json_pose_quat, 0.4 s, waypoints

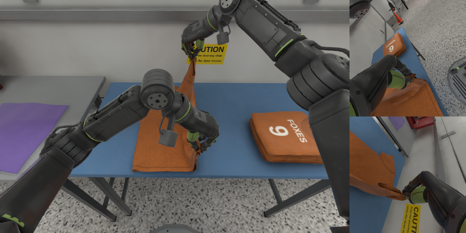R 686 -66 988, 39 -7 -92, 18 98 0, 0, tips 15 42 124, 22 49 125, 5 51 127, -13 47 122, -28 49 109. L 343 -72 882, -1 0 -100, -4 100 0, 0, tips 14 -37 124, 21 -52 126, 6 -52 126, -13 -47 122, -28 -49 109. Base. Head 0 47. Camera 103 -1 1270, 68 0 -73, 0 -100 0
{"right": {"position": [0.686, -0.066, 0.988], "rotation": [0.200, 0.088, 0.976, -0.016], "gripper": 0.000, "thumb": [0.015, 0.042, 0.124], "index": [0.022, 0.049, 0.125], "middle": [0.005, 0.051, 0.127], "ring": [-0.013, 0.047, 0.122], "little": [-0.028, 0.049, 0.109]}, "left": {"position": [0.343, -0.072, 0.882], "rotation": [0.004, 0.020, -1.000, 0.002], "gripper": 0.000, "thumb": [0.014, -0.037, 0.124], "index": [0.021, -0.052, 0.126], "middle": [0.006, -0.052, 0.126], "ring": [-0.013, -0.047, 0.122], "little": [-0.028, -0.049, 0.109]}, "base": [0.000, 0.000, 0.000], "head": [0.002, 0.819]}

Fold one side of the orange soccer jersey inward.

{"right": {"position": [0.686, -0.096, 0.958], "rotation": [0.184, 0.085, 0.979, -0.017], "thumb": [0.021, 0.080, 0.102], "index": [0.018, 0.027, 0.114], "middle": [0.005, 0.037, 0.119], "little": [-0.028, 0.050, 0.109]}, "left": {"position": [0.343, -0.097, 0.857], "rotation": [0.002, 0.020, -1.000, 0.003], "thumb": [0.020, -0.077, 0.103], "index": [0.019, -0.028, 0.115], "middle": [0.005, -0.039, 0.119], "ring": [-0.013, -0.047, 0.121]}, "head": [-0.017, 0.824]}
